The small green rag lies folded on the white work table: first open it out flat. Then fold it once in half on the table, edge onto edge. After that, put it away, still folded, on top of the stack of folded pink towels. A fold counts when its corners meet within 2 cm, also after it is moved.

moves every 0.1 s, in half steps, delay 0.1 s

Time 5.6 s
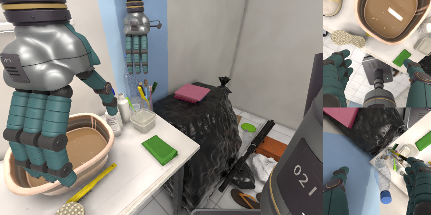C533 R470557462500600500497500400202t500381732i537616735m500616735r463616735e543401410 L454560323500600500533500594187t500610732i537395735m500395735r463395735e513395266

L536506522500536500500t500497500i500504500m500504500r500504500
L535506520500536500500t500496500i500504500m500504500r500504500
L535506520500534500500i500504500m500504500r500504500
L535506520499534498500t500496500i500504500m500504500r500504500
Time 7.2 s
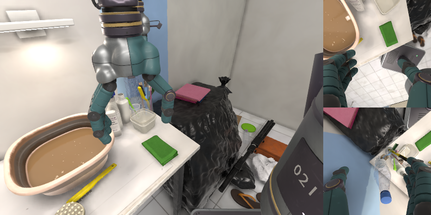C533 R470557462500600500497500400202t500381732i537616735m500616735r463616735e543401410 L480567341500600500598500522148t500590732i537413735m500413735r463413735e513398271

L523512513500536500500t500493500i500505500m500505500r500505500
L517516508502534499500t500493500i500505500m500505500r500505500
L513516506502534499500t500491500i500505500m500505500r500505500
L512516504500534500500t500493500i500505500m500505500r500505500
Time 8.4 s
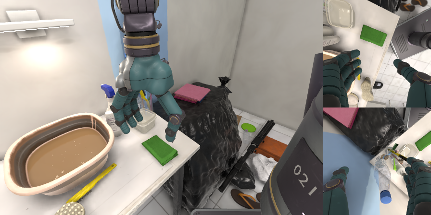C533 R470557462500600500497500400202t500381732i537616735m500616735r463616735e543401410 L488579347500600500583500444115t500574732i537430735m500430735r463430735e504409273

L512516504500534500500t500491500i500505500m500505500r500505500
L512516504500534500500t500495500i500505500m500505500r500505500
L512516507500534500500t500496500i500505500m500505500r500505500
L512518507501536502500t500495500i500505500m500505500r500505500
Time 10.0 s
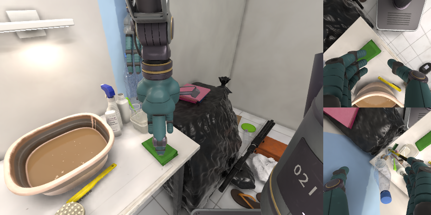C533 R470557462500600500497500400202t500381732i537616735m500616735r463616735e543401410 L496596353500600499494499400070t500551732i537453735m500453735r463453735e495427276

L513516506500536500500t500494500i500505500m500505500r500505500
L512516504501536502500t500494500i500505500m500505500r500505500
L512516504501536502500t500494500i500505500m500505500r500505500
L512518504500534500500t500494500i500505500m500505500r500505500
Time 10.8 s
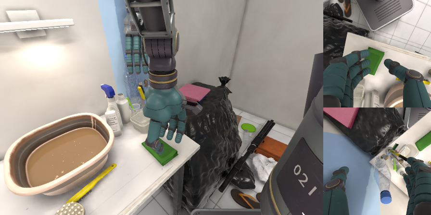C533 R470557462500600500497500400202t500381732i537616735m500616735r463616735e543401410 L500603356500600500447500415047t500539732i537464735m500464735r463464735e493434279

L512514507501534502500t500495500i500505500m500505500r500505500e492530505
L511516505500532500500t500496499i500502500m500502500r500502500e489532502
L509514503500526500500t500490497i500505499m500505499r500505499
L507508503502520499500t500497499i500502499m500502499r500502499
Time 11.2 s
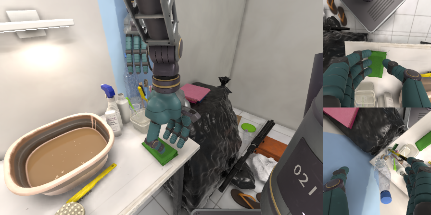C533 R470557462500600500497500400202t500381732i537616735m500616735r463616735e543401410 L502608357500600499427500431035t500532731i537469735m500469735r463469735e491440280

L506502501503512501500t500501501i500501500m500501500r500501500
hold
Lt500503501
L502496499500498500500
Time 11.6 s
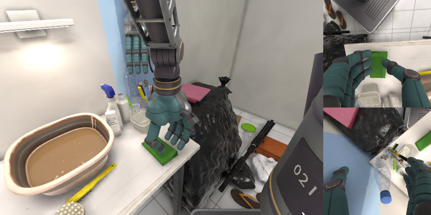C533 R470557462500600500497500400202t500381732i537616735m500616735r463616735e543401410 L502608358500600500424500436034t500532732i537470734m500470734r463470734e491441280

hold
hold
L501504497500502500500
L498518497
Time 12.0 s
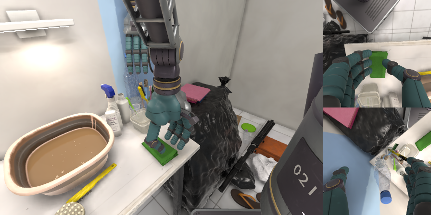C533 R470557462500600500497500400202t500381732i537616735m500616735r463616735e543401410 L502608358500600500424500435035t500533732i537470734m500470734r463470734e491441280

L495532496500504500500
L493536497
L496532498
L499522498501502502500
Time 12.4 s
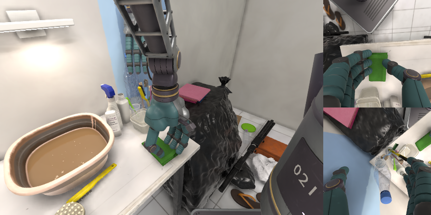C533 R470557462500600500497500400202t500381732i537616735m500616735r463616735e543401410 L501615357500600500423500437035t500533732i537470734m500470734r463470734e490445282

L502514499
L503508498
L503504498
hold
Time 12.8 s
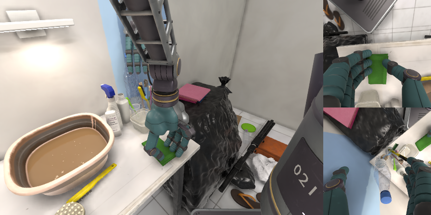C533 R470557462500600500497500400202t500381732i537616735m500616735r463616735e543401410 L501619357500600500422500437035t500533732i537470734m500470734r463470734e490448283

L501498497
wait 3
L502502499
L502504499
hold
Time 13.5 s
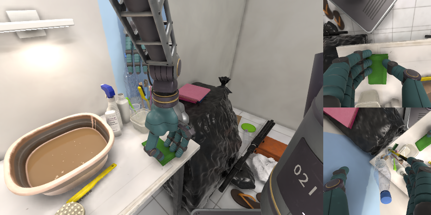C533 R470557462500600500497500400202t500381732i537616735m500616735r463616735e543401410 L501619358500600500422500437035t500533732i537470734m500470734r463470734e490448283

L501502497
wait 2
L501500497t500498500i500503500m500502500r500502500
Lt500496499i500502500m500501500r500501500
Lt500488496i500506498m500505498r500505498
Lt500481493i500509497m500510497r500510497
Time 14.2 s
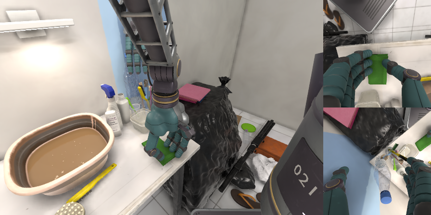C533 R470557462500600500497500400202t500381732i537616735m500616735r463616735e543401410 L501619358500600500422500438032t500531731i537472734m500471734r463471734e490448283

Lt500480493i500510497m500511497r500511497
Li500508498m500509498
Lt500491497i500506499m500506499r500506499
Lt500494498i500505499m500506499r500506499
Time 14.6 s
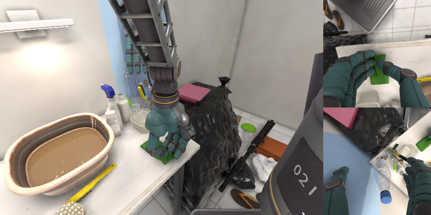C533 R470557462500600500497500400202t500381732i537616735m500616735r463616735e543401410 L501620357500600500422500438005t500513725i537482731m500479732r463481731e490449283

Lt500494499i500504500m500507499
Lt500494499i500503500m500508499r500504500
Lt500493498i500503500r500503500
Lt500492498i500503500m500509498r500503500
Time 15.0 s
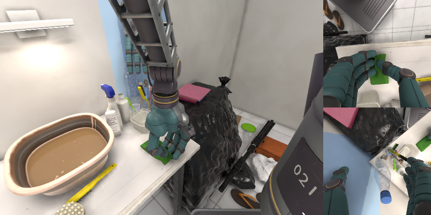C533 R470557462500600500497500400202t500381732i537616735m500616735r463616735e543401410 L501620357500600500422500437003t500511726i537486731m500480733r463486731e490449284

Lt500492497i500503499m500510497r500503499
Lt500492497i500503500m500511497r500503500
Lt500491497i500503500r500503500
Lm500512497
Li500502500r500503500
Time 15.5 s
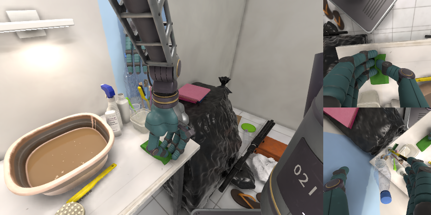C533 R470557462500600500497500400202t500381732i537616735m500616735r463616735e543401410 L501620357500600500422500437002t500510727i537490731m500480733r463489731e490449283

Lt500490496i500502500m500514497
Lm500514496r500503499
Lt500489495i500502499
Lt500488495m500514496r500503500
Li500502500r500502500
hold
Lt500488494m500515495r500502499
L503500498t500489495
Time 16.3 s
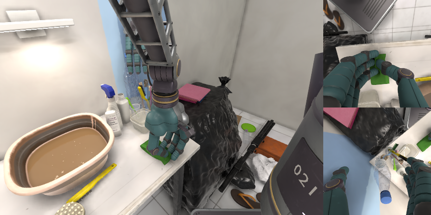C533 R470557462500600500497500400202t500381732i537616735m500616735r463616735e543401410 L501619357500600500422500437001t500510728i537494731m500480735r463493731e490449283

L503496498t500491496i500499500m500514496r500501500
L504490499t500493498i500498501m500513497r500499501
L504482499t500494498m500512497
L506474501t500494498i500498501r500499501
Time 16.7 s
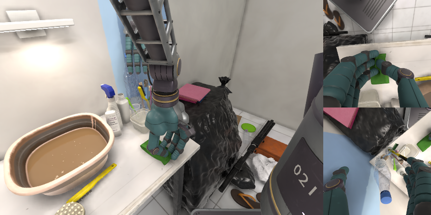C533 R470557462500600500497500400202t500381732i537616735m500616735r463616735e543401410 L501618358500600500422500437002t500511729i537493731m500481736r463492732e491447283

L506470501i500499501
L506470501t500494498e498496494
L503476501
L502482499
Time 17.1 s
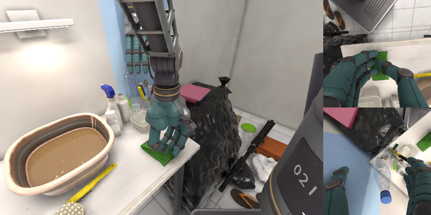C533 R470557462500600500497500400202t500381732i537616735m500616735r463616735e543401410 L501613358499600500422500438002t500511730i537492732m500481736r463492732e491444282

hold
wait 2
L502496499
hold
hold
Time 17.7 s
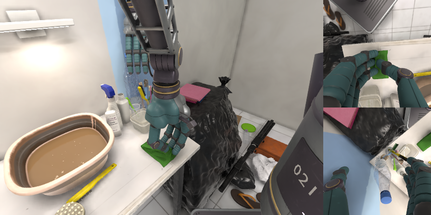C533 R470557462500600500497500400202t500381732i537616735m500616735r463616735e543401410 L501612358500600500422500437002t500511730i537492732m500481736r463492732e491444281

L503494498
Lt500495498
L503494498
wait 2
L499488496500494500500
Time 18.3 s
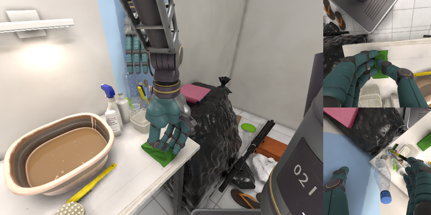C533 R470557462500600500497500400202t500381732i537616735m500616735r463616735e543401410 L502611358500600500422500437002t500511730i537492732m500481736r463492732e491443281

L498480494500488500500
L495466492500478500500
L491456489500470500500
L488448489500464500500
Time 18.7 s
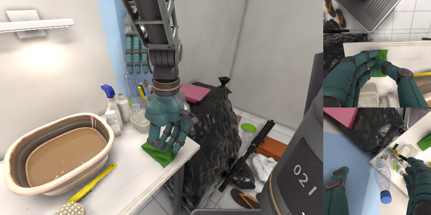C533 R470557462500600500497500400202t500381732i537616735m500616735r463616735e543401410 L501607357500600500429500429001t500511730i537492732m500481736r463492732e492438279

L488444489500462500500
L490444488499462498500
L490444488499462498500
L487446487500462500500e505472478
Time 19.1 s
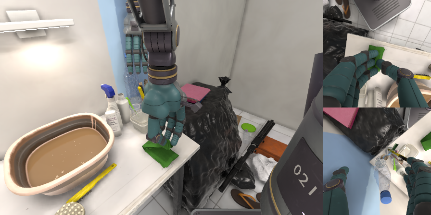C533 R470557462500600500497500400202t500381732i537616735m500616735r463616735e543401410 L498598355500600500448500415001t500511730i537492732m500481736r463492732e493431276

L486446485500462500500
L482448483499462498500
L477450479499462498500
L471454474497462499500
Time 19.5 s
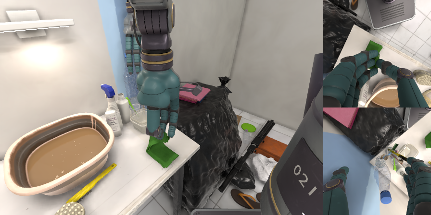C533 R470557462500600500497500400202t500381732i537616735m500616735r463616735e543401410 L494586352500600501476501403001t500511730i537492732m500482736r463492732e496421269

L469456470497462499500
L464456471500462500500
L466458470500462500500
L466456470500462500500
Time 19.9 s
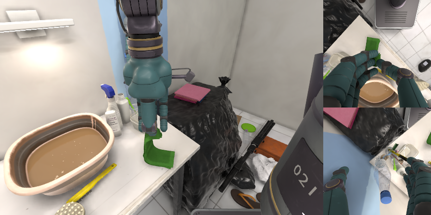C533 R470557462500600500497500400202t500381732i537616735m500616735r463616735e543401410 L488578347500600500501500400001t500511730i537492732m500482736r463492732e497415264

L466456470500462500500
L466456470498462501500
L466458470497462499500e503486476
L467456471499462498500
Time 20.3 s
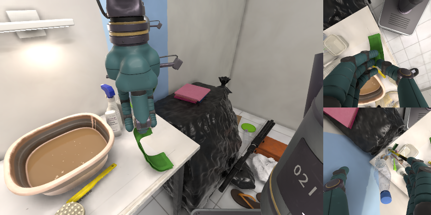C533 R470557462500600500497500400202t500381732i537616735m500616735r463616735e543401410 L480569341500600501531501405001t500511730i537492732m500482736r463492732e500408257

L466458470500464500500
L467458471498464501500
L471460474498466501500
L477468479500474500500
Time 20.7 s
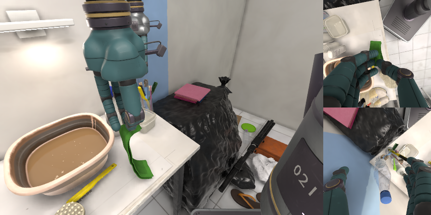C533 R470557461500600500497500400202t500381732i537616735m500616735r463616735e543401410 L474562336500600500552500415001t500511730i537492732m500482736r463492732e502404252

L485480484500484500500
L495490492
L499494498498498501500
hold
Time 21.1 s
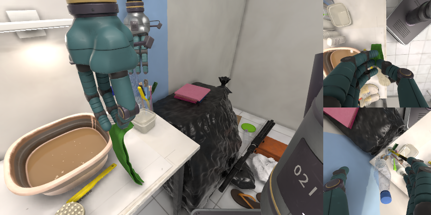C533 R470557462500600500497500400202t500381732i537616735m500616735r463616735e543401410 L470558333500600501563500423001t500511730i537492732m500482736r463492732e503402250

hold
L502496496
hold
hold
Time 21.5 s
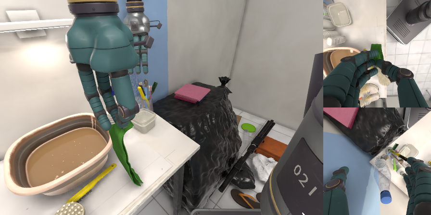C533 R470557462500600500497500400202t500381732i537616735m500616735r463616735e543401410 L470557333500600500563500423001t500511730i537492732m500482736r463492732e503402250

hold
hold
hold
L501488497
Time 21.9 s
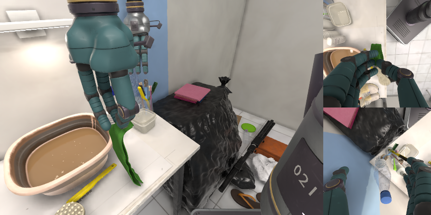C533 R470557462500600500497500400202t500381732i537616735m500616735r463616735e543401410 L470557333500600500563500423001t500511730i537492732m500482736r463492732e503401250

L501480497
L499466496
L502464496
L509478503
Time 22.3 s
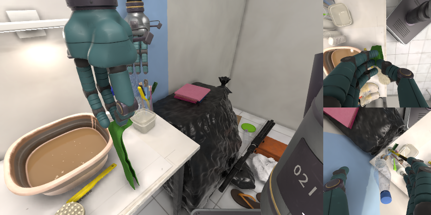C533 R470557462500600500497500400202t500381732i537616735m500616735r463616735e543401410 L470554333500600500563500422001t500511730i537492732m500482736r463492732e505400249

L519500511
L527520518
L531532522
L535538525e487524535
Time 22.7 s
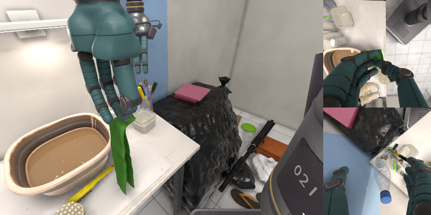C533 R470557462500600500497500400202t500381732i537616735m500616735r463616735e543401410 L473554336500600500563500423001t500511730i537492732m500482736r463492732e505400253

L538542525
L541546530
L546554534
L549558537
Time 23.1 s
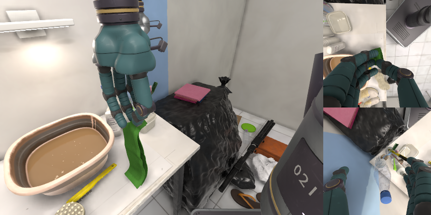C533 R470557462500600500497500400202t500381732i537616735m500616735r463616735e543401410 L480563341500600499563499423001t500511730i537492732m500482736r463492732e504403259

L550560536
L551562538
L550562536
L551560538
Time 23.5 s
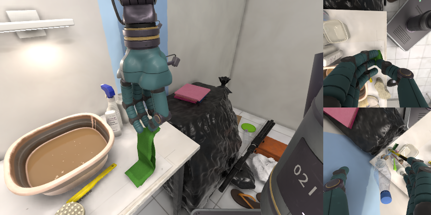C533 R470557462500600500497500400202t500381732i537616735m500616735r463616735e543401410 L491578350500600499563499423001t500511730i537492732m500482736r463492732e504411275

L551560538e504540564
L550560536e504544564
L550562536e508546567
L551560538e513544568
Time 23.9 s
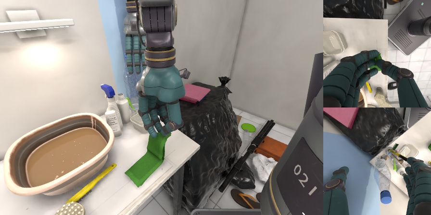C533 R470557462500600500497500400202t500381732i537616735m500616735r463616735e543401410 L499590357500600499563499423001t500511730i537492732m500482736r463492732e505417286

L551562538e516548568
L550560539
L549558537
L544552531
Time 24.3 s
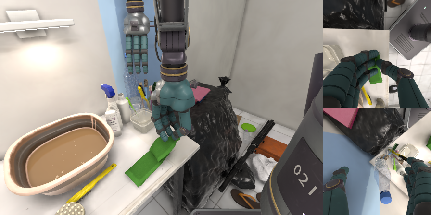C533 R470557462500600500497500400202t500381732i537616735m500616735r463616735e543401410 L511605366500600499563499423001t500511730i537492732m500482736r463492732e509428303

L538544528
L531534522
L528528520
L522520515
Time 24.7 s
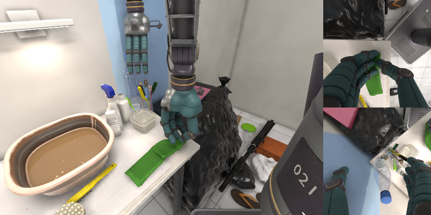C533 R470557462500600500497500400202t500381732i537616735m500616735r463616735e543401410 L518614373500600499563499423001t500511730i537492732m500482736r463492732e513435312

L517514508
L508504504
hold
hold
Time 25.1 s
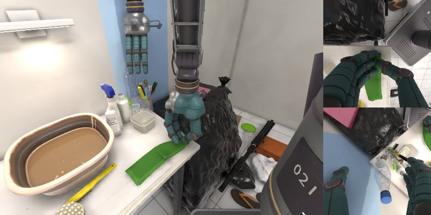C533 R470557462500600500497500400202t500381732i537616735m500616735r463616735e543401410 L521618375500600499563500423001t500511730i537492732m500482736r463492732e515436314

hold
L502502499503500501500t500489495i500503499m500513495r500503499
L503506498504500502500t500484492i500506498m500516494r500506498
L502510496
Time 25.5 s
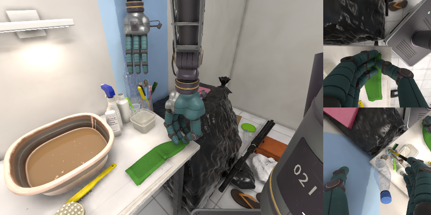C533 R470557462500600500497500400202t500381732i537616735m500616735r463616735e543401410 L520618375500600500563500423001t500511730i537492732m500482736r463492732e515436314

L503508498502500503500
L502504496t500491495i500498500m500513495r500498500
L503500498t500502500i500490503m500506498r500490503
Lt500510502i500485504m500501499r500486504
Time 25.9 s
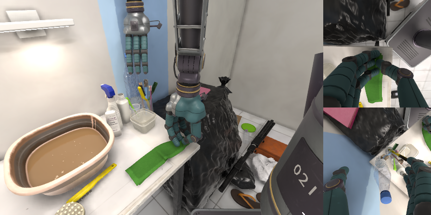C533 R470557462500600500497500400202t500381732i537616735m500616735r463616735e543401410 L521620374498600502563502423000t500510730i537497731m500481736r463497731e517436316

Lt500511502r500488503
Lt500511503m500500499
Lt500508502
Lt500506501
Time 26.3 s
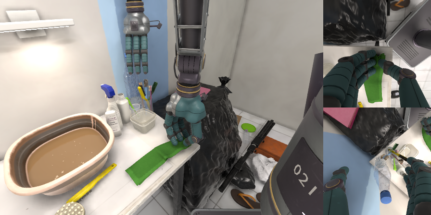C533 R470557462500600500497500400202t500381732i537616735m500616735r463616735e543401410 L521620375498600502563502423009t500520731i537483734m500483735r463483734e517436317

Lt500507501i500497500m500497500r500497500
hold
Lt500506500i500496500m500496500r500496500
Lt500506500i500496500m500496500r500496500
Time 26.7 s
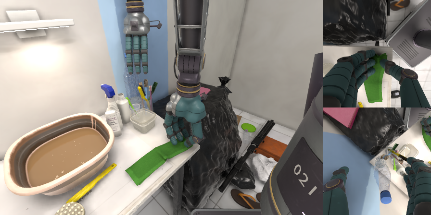C533 R470557462500600500497500400202t500381732i537616735m500616735r463616735e543401410 L521620375498600502563502423017t500525732i537481734m500480735r463481734e517436317

hold
hold
Lt500504500i500497500m500497500r500497500
hold
Lt500505500i500495500m500496500r500495500
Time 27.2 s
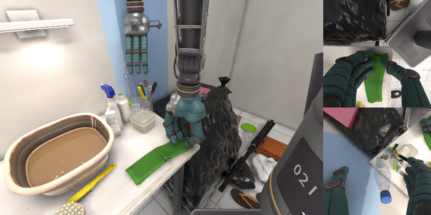C533 R470557462500600500497500400202t500381732i537616735m500616735r463616735e543401410 L521620375498600502563502423026t500531732i537476734m500476735r463476734e517436317

Lm500496500
Lt500506500i500495500m500495500r500495500
hold
Lt500506500i500496500m500496500r500496500
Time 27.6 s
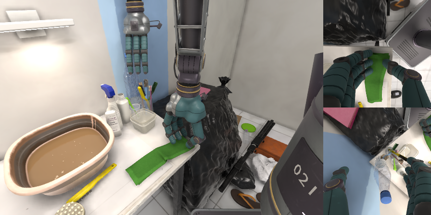C533 R470557462500600500497500400202t500381732i537616735m500616735r463616735e543401410 L521620374498600502563502423034t500534732i537472734m500472735r463472734e517436317

Lt500506501i500496500m500496500r500496500
Lt500506501i500495500m500495500r500495500
Lt500505501
hold
